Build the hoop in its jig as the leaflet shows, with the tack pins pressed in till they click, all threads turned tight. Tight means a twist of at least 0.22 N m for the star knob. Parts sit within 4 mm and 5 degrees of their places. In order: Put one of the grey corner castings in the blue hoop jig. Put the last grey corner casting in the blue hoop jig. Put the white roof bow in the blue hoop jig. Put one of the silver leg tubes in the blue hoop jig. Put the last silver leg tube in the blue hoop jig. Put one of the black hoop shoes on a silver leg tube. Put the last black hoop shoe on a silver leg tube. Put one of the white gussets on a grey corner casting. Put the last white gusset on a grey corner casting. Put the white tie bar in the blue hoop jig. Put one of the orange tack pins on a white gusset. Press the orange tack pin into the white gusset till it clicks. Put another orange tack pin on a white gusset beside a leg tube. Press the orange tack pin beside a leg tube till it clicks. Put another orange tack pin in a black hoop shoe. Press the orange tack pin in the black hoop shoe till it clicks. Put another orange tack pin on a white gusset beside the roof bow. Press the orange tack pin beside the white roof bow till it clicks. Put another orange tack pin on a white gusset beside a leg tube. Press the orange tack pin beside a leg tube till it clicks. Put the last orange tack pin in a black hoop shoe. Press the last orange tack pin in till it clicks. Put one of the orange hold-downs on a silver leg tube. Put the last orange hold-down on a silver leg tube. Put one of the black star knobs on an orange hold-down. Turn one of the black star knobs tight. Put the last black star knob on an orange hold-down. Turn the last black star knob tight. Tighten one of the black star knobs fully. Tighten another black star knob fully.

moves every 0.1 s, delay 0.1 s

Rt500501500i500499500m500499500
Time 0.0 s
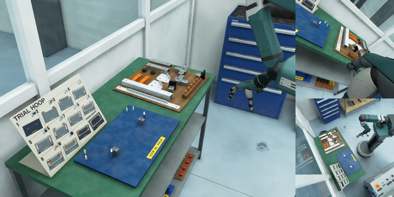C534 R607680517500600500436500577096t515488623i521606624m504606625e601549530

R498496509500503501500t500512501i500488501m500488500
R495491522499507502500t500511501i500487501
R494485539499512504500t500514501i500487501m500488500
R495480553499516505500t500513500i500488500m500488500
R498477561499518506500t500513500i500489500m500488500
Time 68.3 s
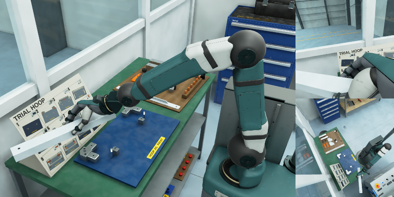C534 R437646430440568457442500581034t514522624i520571626m504571625e563569418

B471500499
Ri500479493m500489497 B465500499
B460500498
B455500498
B451500499
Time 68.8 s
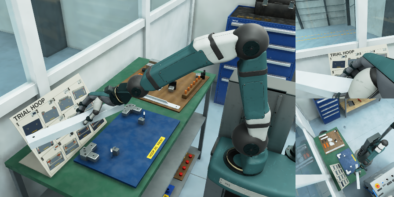C534 R445646446440568458442500581034t514522624i521570625m504571625e572569435

B446500499
B442500499
B438500499
B435500500
B432500500
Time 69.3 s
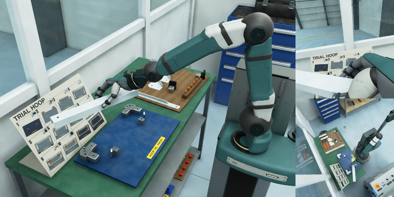C534 R458646473440568458442500582034t514522624i521570625m504571625e585569462

B429500500
B426500499
B425500499
B424500499
B424500500
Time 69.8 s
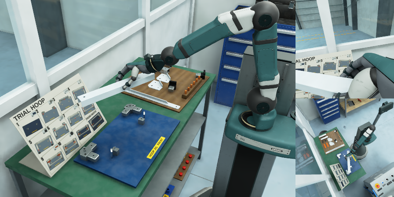C534 R473646504440568458442500582034t514522624i521570625m504571625e599569490

B422500500
B422500500
B423500499
B424500499
B426500499
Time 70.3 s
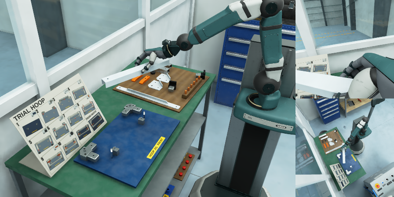C534 R491646540440568458442500582034t514522624i521570625m504571625e617569526

B427500499
B430500499
B432500500
Rt505532489 B435500500
B438500500
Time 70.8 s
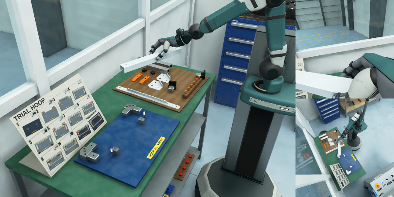C534 R510646577440568458442500582034t514522624i521570625m504571625e636569565

B443500499
B447500499
B451500500
B456500500
B461500500
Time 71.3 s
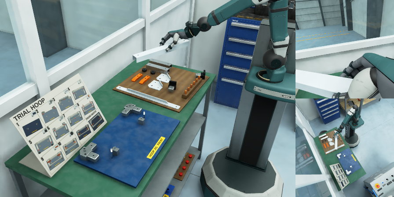C534 R522646602440568458443500582034t515522624i521570625m504571625e649569590

B467500500
B472500500
B477500500
B483500500
B489500500
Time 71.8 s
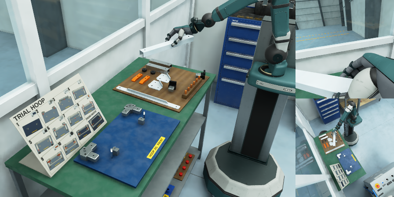C534 R529646616440568458443500582034t515522624i521570625m504571625e655569602

hold
B499500496
B501500487
B503500475
R500499501 B504500463
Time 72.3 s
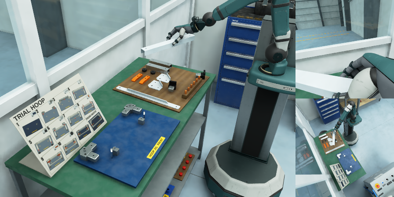C534 R530646621439568460445500583034t515522624i521570625m504571625e655569604

B505500452
R500499501 B505500442
B506500434
B507500428
R501500500500500500500 B507500423
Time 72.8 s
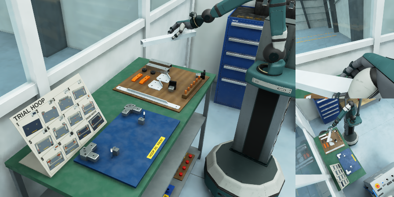C534 R533646649432568473462500593034t515522624i521570625m504571625e652569606

B507500419
R501499501 B508500418
B508500418
B507500421
B507500425
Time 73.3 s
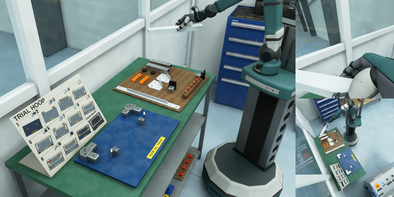C534 R546646682427568491488500599034t515522624i521570625m504571625e649569610

B507500431
B506500437
B505500447
R500499500 B504500457
B503500468
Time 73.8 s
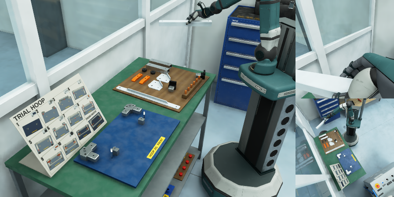C534 R566646711428568510514500599034t515522624i521570625m504571625e647569615

B502500480
R500499499 B501500492
R500499498
hold
hold
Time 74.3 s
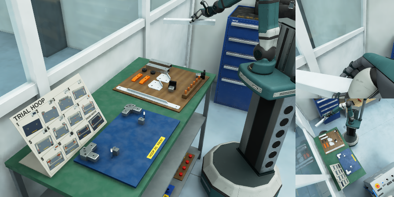C534 R570646716428568514518500598034t515522624i521570625m504571625e647569616

hold
R485504495500497500500
R469508490500494500500
R454513484500491501500
R445516478500489501500
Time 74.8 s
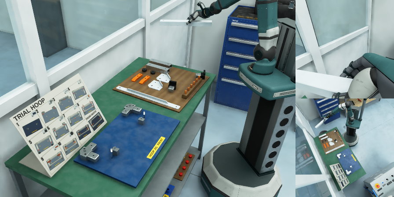C534 R559649712427568508511500599034t515522624i521571625m504571625e643570619

R442517472500488501500
R442516467500488501500
R446517463499488501500
R448517460499488501500
R451516456500488501500
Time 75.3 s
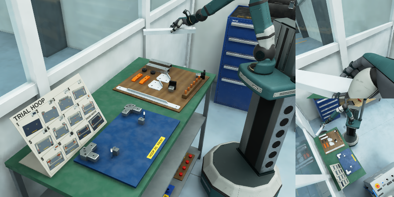C534 R531658695427568492490501599034t515522624i521570625m504571625e630575624

R453516452500488501500
R457516448499488501500
R460516446499489501500
R464517444499488501500
R467517442500488501500
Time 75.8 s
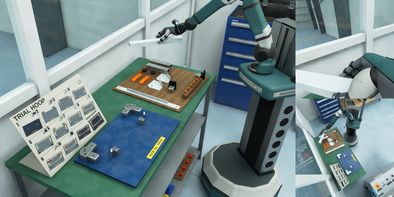C534 R510667668429567477470501595034t515522624i521570625m504571625e619579622

R471516439500488501500
R474516438499489501500
R477516437499489501500
R479516436499489501500t503532489
R479516436499488500500
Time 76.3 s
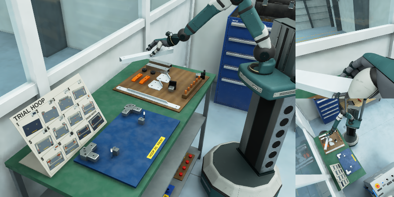C534 R498676637435566463451501587034t515522624i521570625m504571625e610583615

R477516436499488500500
R476516437499489501500
R475515437499489501500
R476515437500489501500
R477514436500489501500
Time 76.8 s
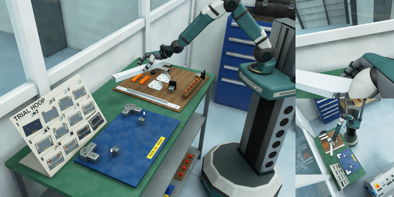C534 R486685604443566450435502576034t515522624i521570625m504571625e599590606

R479514436499490500500
R480513437499490500500
R478513437499490500500
R475513437499491501500
R474512438499491501500
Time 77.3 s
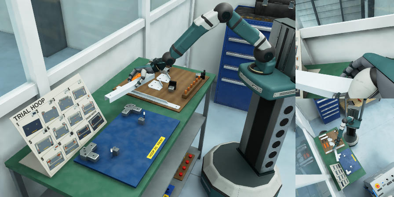C534 R475692572453565440423502563034t515522624i521570625m504571625e589601594

R474511439500491501500
R473510440500492500500
R471510441499493500500
R470509441499493501500
R471508442499493501500
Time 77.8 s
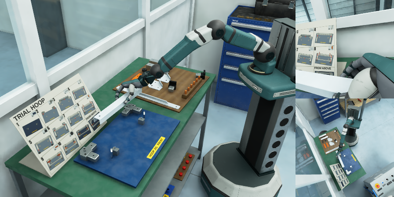C534 R462698540462565434414503551034t515522624i521570625m504571625e580621581

R477507449499494501500
R483505460499496501500
R491502479
R496499493
hold
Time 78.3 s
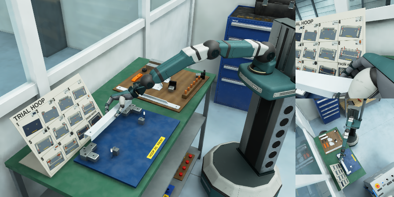C534 R454701523467564431411503546034t515522624i521570625m504571625e577639575

hold
R499509501501500501500
R497519502502499502500
R498524502
R499520501
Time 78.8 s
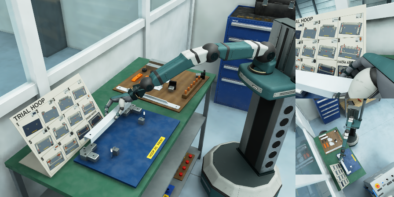C534 R453706523466565432411501545034t515522624i521570625m504571625e577642575

R500513501
R500508501
hold
R500500500
hold
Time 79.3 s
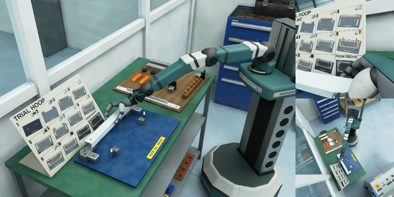C534 R453712523466565432411500545034t515522624i521570625m504571625e576648575

hold
hold
R500501500
R500503500
R501505500
R501504500500500500500
